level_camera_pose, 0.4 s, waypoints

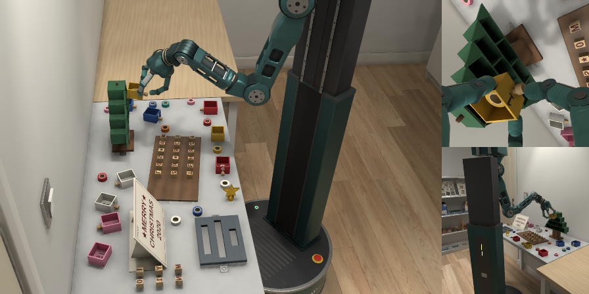R -222 990 1474, -48 88 -3, 47 24 -85, 44, tips 0 -34 152, 18 10 148, -31 18 152. Base. Camera 1228, 3 64 76, 100 -4 0
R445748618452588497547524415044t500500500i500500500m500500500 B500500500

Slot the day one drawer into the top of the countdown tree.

R443748618452588497548523415029t500511497m515492496
